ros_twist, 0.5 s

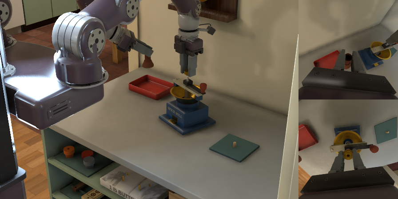R 584 -146 200, 1 0 -100, -22 -97 0, 28. L 632 72 206, 61 -57 -54, -68 -73 0, 22. Base. Camera -704 -1054 896, 68 57 -46, 64 -77 -2

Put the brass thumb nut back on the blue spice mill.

right_twist: {linear: {x: -0.001, y: 0.000, z: -0.015}, angular: {x: 0.00, y: 0.00, z: 0.00}}
right_gripper: {position: 0.000}
left_twist: {linear: {x: 0.000, y: 0.000, z: 0.000}, angular: {x: 0.00, y: 0.00, z: 0.00}}
left_gripper: {position: 0.001}
cmd_vel: {linear: {x: 0.000, y: 0.000}, angular: {z: 0.000}}
